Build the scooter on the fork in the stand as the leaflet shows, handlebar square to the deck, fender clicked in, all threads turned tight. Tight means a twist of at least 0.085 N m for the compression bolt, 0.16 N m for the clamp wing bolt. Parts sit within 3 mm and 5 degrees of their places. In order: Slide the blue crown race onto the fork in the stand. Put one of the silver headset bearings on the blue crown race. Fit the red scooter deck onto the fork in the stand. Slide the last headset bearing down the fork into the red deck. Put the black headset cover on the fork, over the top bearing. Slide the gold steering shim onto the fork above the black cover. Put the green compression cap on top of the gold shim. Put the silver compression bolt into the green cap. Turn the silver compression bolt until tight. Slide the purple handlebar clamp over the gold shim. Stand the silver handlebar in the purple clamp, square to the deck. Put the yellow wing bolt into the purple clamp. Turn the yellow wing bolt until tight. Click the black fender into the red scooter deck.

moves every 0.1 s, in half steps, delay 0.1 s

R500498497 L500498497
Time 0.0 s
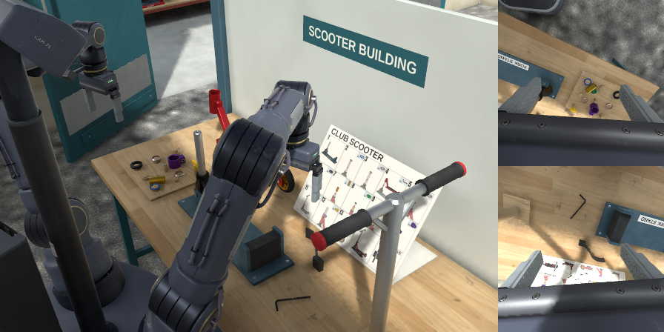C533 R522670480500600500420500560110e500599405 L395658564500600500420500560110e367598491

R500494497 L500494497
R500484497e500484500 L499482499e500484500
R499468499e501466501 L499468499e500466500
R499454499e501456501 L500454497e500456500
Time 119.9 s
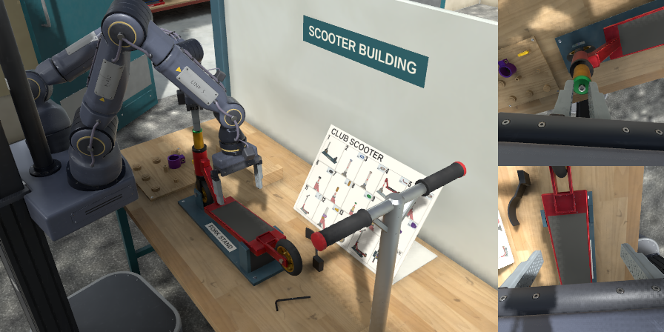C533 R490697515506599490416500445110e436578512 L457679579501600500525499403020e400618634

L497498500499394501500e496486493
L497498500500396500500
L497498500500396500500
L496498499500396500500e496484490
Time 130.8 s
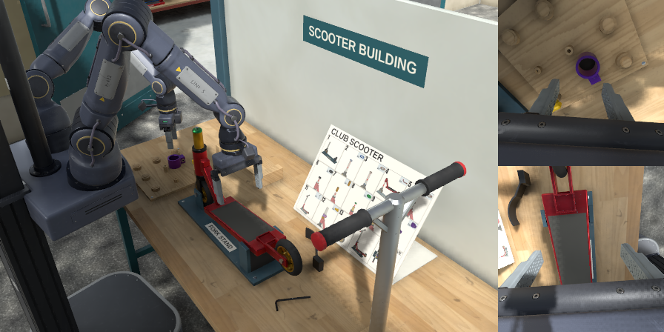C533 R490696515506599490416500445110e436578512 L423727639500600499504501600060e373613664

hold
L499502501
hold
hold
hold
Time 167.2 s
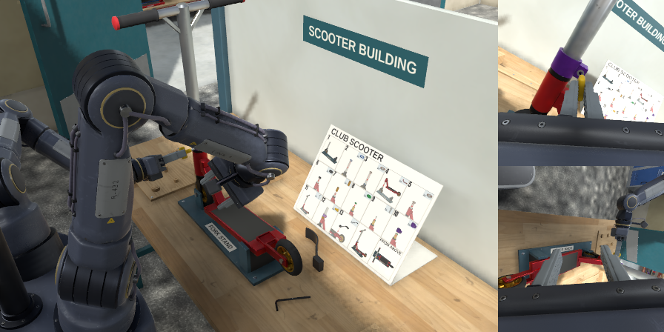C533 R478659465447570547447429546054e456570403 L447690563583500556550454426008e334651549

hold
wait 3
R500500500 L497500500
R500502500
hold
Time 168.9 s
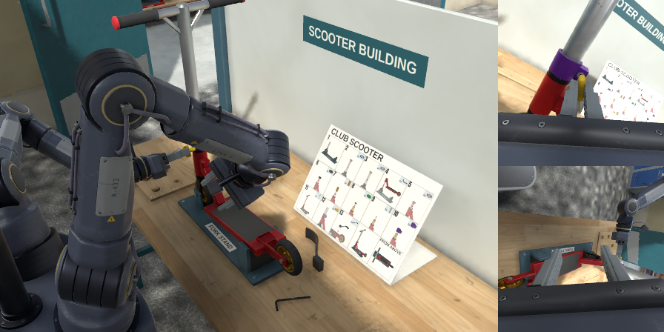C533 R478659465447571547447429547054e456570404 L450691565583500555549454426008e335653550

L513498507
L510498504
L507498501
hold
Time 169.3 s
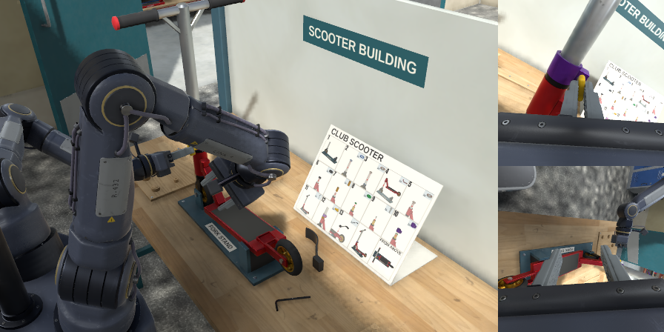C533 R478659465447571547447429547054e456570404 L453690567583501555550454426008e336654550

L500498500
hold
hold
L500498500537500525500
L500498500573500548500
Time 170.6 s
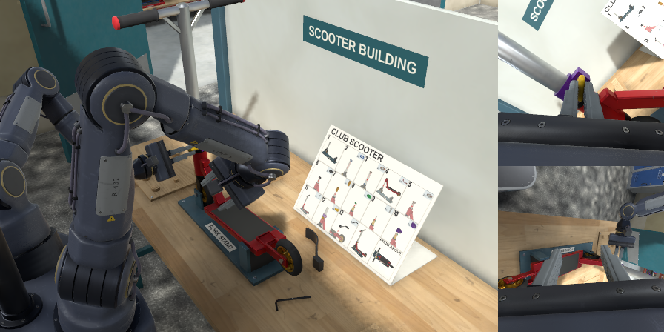C533 R478659465447571547447429547054e456570404 L454690567583500555524590463008e358629550

L501498499590500559500
L500498500590500559500e560464480
L499498499588500559500
L500498500589500560500
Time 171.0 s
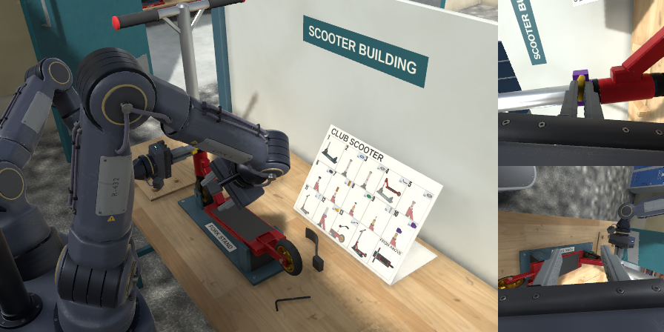C533 R478659465447571547447429547054e456570404 L454690567583500555482595527008e370622546

L501498499589500557500
L501498499590500559500
L501498499588500559500
L499498499588500559500
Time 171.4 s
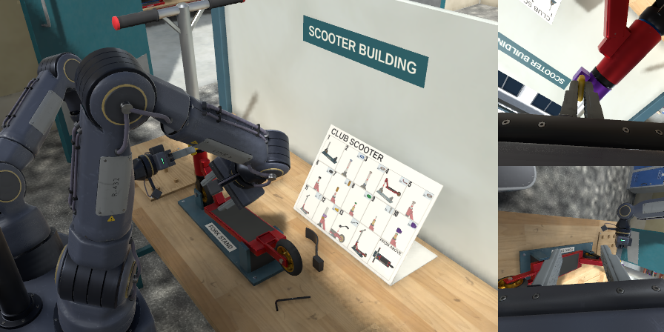C533 R478659465447571547447429547054e456570404 L454690567583500555451544575008e381616541

L499500499588500559500e561486465
L501500499588500559500
L501500499586500557500
L501500499588500559500
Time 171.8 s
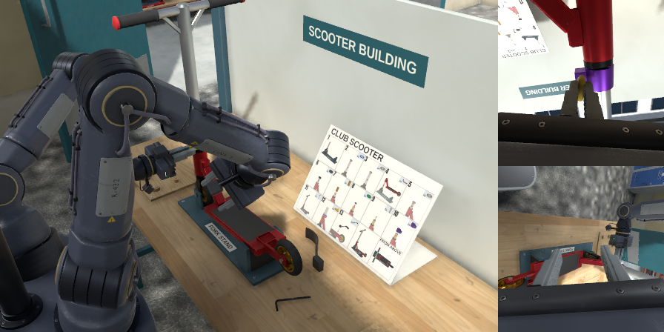C533 R478659465447571547447429547054e456570404 L454690567583500555448468579008e394613534

L500500497588500559500
L500500497588502559500
L500500497589502560500
L501500499588500559500e568516446
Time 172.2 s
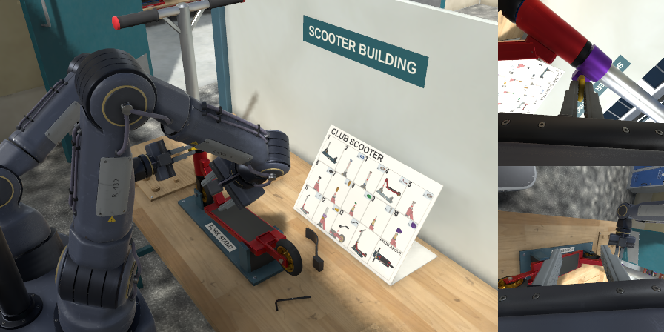C533 R478659465447571547447429547054e456570404 L454690567584500555476410537008e406613525

L501500499588500559500
L500500497589502560500
L500500497589502560500
L501502499588500559500
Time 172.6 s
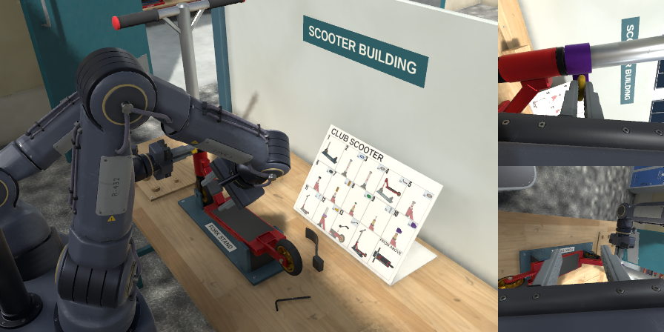C533 R478659465447571547447429547054e456570404 L454690567583501555518405474008e420616513

L501502499590500559500
L499502499585502556500
L499500499550502534500
L499500499519502512500
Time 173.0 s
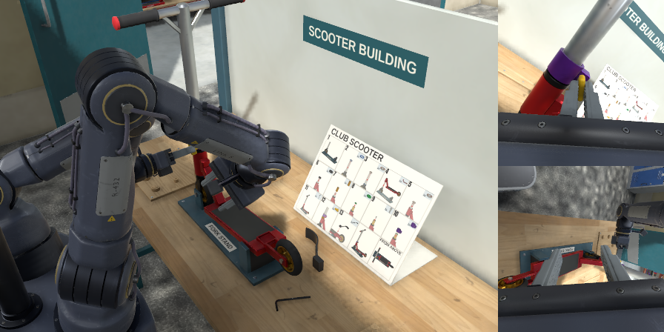C533 R478659465447571547447429547054e456570404 L454690567583500555548451427008e431625500

hold
hold
L499502499499500501536
hold
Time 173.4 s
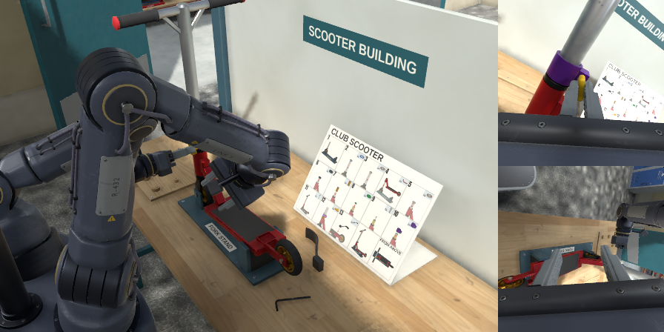C533 R478659465447571547447429547054e456570404 L454690567583500555549455426008e432627498

hold
hold
hold
hold
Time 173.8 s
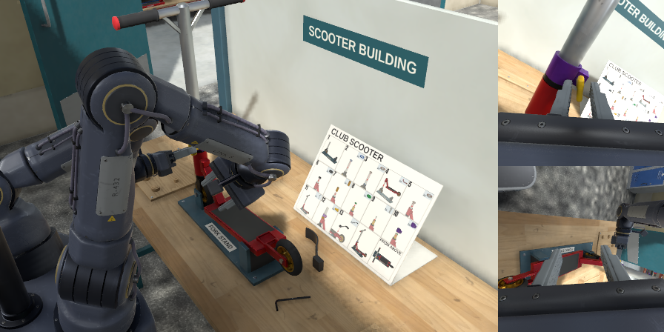C533 R478659465447571547447429547054e456570404 L454690567583501555549455426032e433627498

hold
hold
L497500500480500486500
L499500499445500462500
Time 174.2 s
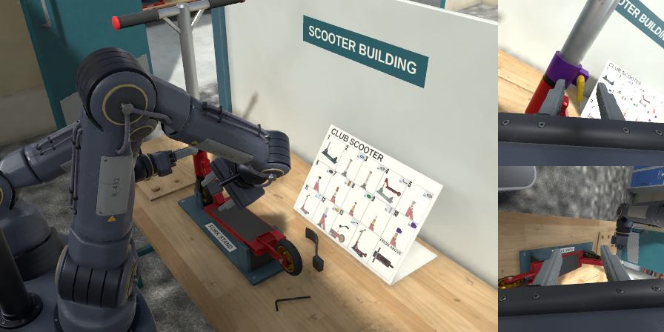C533 R478659465447571547447429547054e456570404 L454690567584501555549454426044e433627498

L497498500420500445500
L497498500414500443500
L499498499414500443500
L499498499410500441500
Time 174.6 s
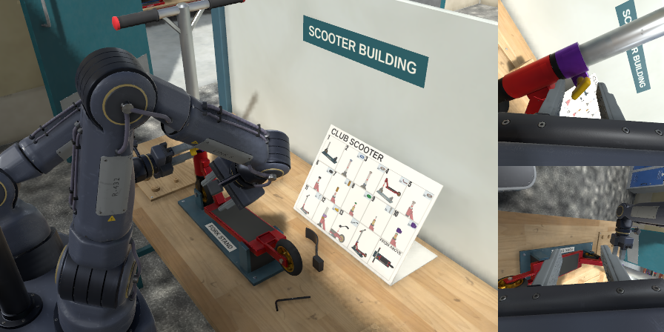C533 R478659465447571547447429546054e456570404 L454690567583500555522408467044e424619509

L499498499410500441500
L499498499412502441500
L499498499414502443500
L497498500412500441500
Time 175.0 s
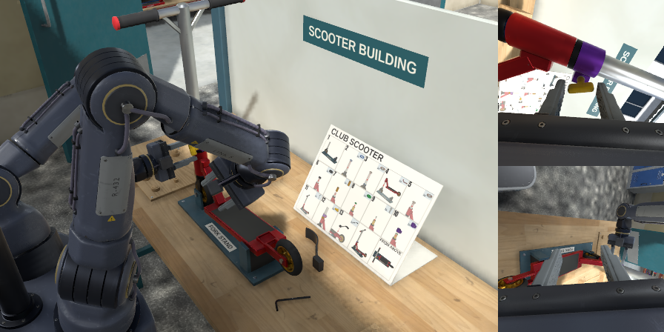C533 R478659465447571547447429546054e456570404 L454690567584500555479408532044e411613522

L496498499412500441500
L497500497411500440500e443502540
L499498499412502441500
L499498499412502441500
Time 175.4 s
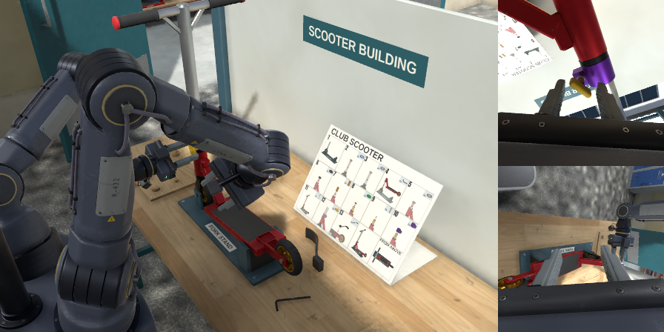C533 R478659465447571547447429547054e456570404 L454690567583500555449462577044e398613531

L497498500412500441500
L499500499410500441500
L499498499412502441500
L499498499412502441500
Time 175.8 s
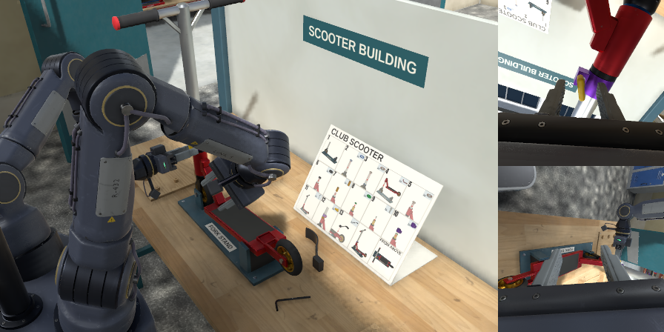C533 R478659465447571547447429547054e456570404 L454690567583500555449538577044e385615539

L499500499412500441500e451522525
L499498499412500441500
L499498499412500441500
L499500499412500441500
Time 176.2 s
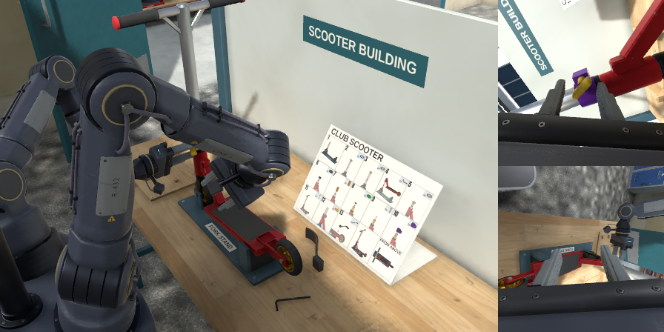C533 R478659465447571547447429547054e456570404 L454690567583500556479592532044e374619545

L497500497412502441500
L497498497412502441500
L499498499412500441500e452536512
L500498497412500441500
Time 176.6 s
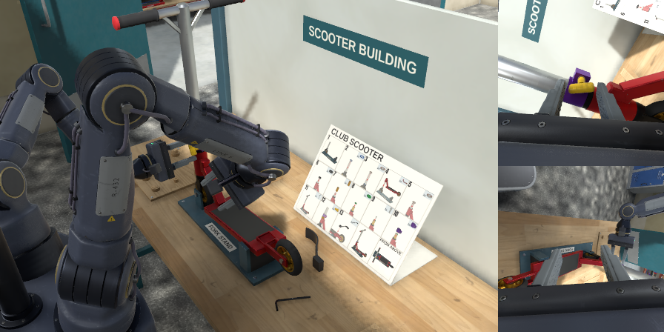C533 R478659465447571547447429547054e456570404 L454690567583500555521593469044e361627549

L500498497411500440500
L499498499412500441500
L499500499412500441500
L499498499415500441500
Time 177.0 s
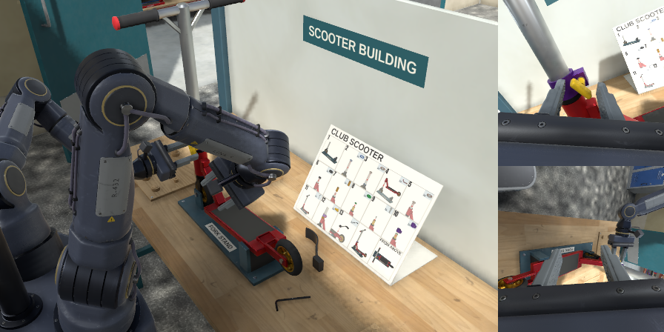C533 R478659465447571547447429547054e456570404 L454690567583501555551538423044e350637551

L499498499412500441500e453568497
L499498499412500441500
L497498497431500453500
L497498497467500477500
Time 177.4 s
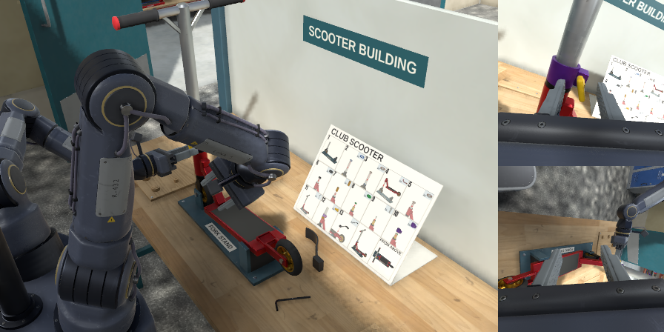C533 R478659465447571547447429547054e456570404 L454690567583501555552463423044e339651551

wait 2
L501500499500500500460
L499498499500500500460
L499498499500500500460
hold
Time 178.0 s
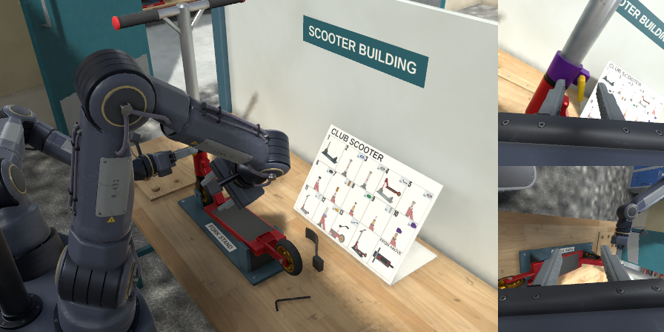C533 R478659465447571547447429547054e456570404 L454690567583500555549454426044e336655550

L500498497500500500462
L500498497
hold
hold
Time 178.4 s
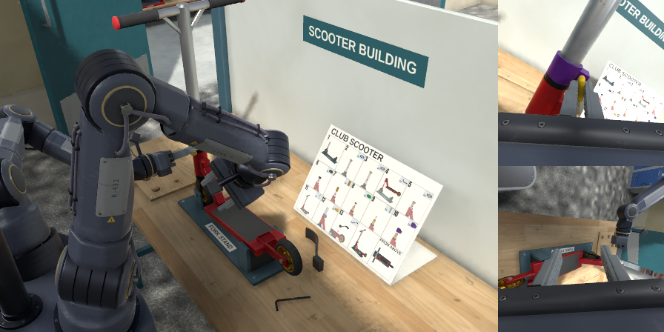C533 R478659465447571547447429547054e456570404 L454690567583501555549454426008e336655550

L499498499520500514500e516476504
L499498499556500537500
L501498499580500552500
L501498499588500559500
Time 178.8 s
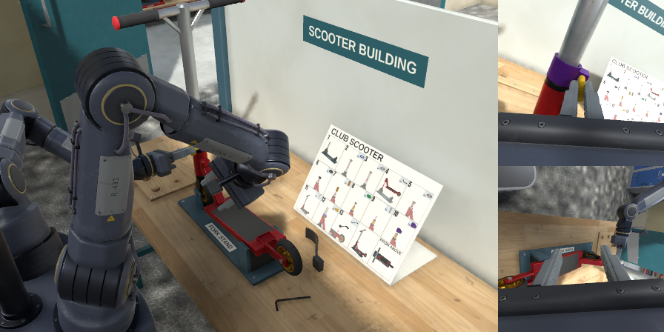C533 R478659465447571547447429547054e456570404 L454690567583501555554475420008e340650551

L500498497588502559500e555432500
L499498499588502559500
L500498500589500560500
L500498500588500559500
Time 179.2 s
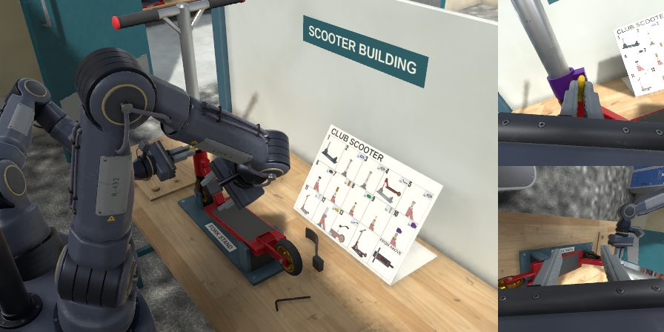C533 R478659465447571547447429547054e456570404 L454690567583500555548550428008e351636551

L500498500590500559500
L499498499589500557500
L499498499590500559500e560458483
L500498500588500559500
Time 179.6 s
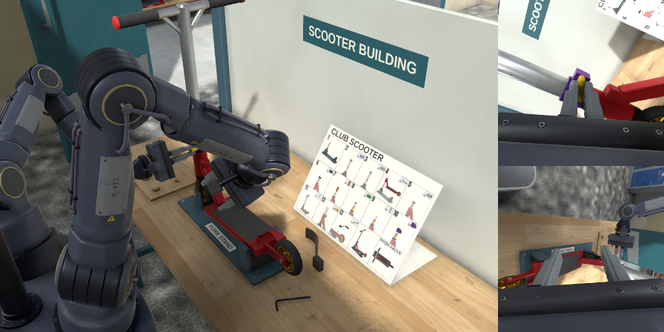C533 R478659465447571547447429547054e456570404 L454690567583500555515597478008e362627549

L500496500586498557500
L499498499588498559500
L499498499588500559500
L499498499588500559500
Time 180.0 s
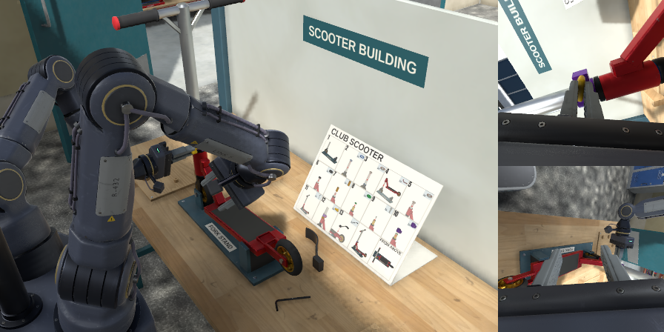C533 R478659465447571547447429547054e456570404 L454690567583500555472586542008e374619544

L500498500589500557500
L500498500590500559500
L499500499588500559500e561486467
L499500499589500560500
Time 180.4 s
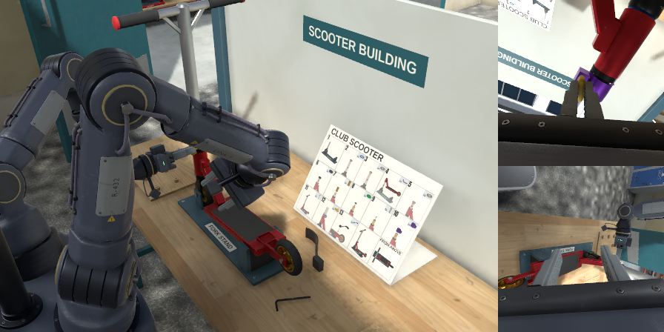C533 R478659465447571547447429547054e456570404 L454690567584500555447526581008e385615539

L500498497589500557500
L500498497589500557500
L500498497588500559500
L500500497588500559500
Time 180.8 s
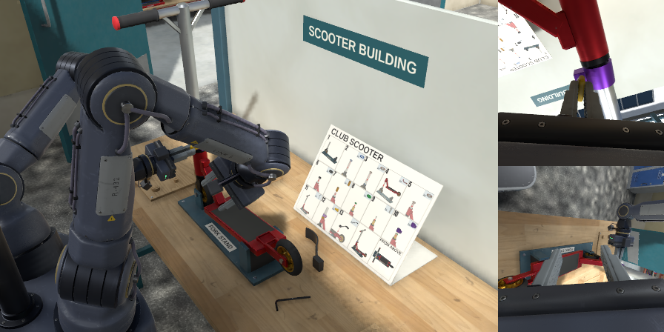C533 R478659465447571547447429547054e456570404 L454690567584500555452450572008e398613531

L500500497589500560500e568510449
L500500497589500560500
L500498497588502559500
L500500497588502559500
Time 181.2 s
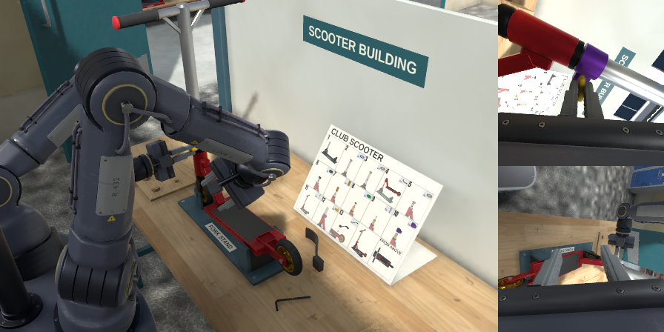C533 R478659465447571547447429547054e456570404 L454690567583500556486403521008e412613521

L500500497586502557500
L500500497590500559500
L500500497588500559500
L500500497588502559500
